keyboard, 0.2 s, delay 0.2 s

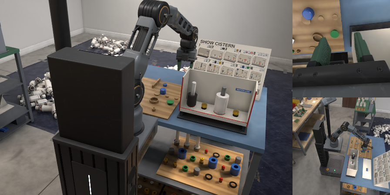R 222 509 1253, 0 100 -1, 95 -1 -32, 50. Base. Camera 701, 2 48 88, 100 -3 0

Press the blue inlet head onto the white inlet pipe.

> a30 f33 w17 q1
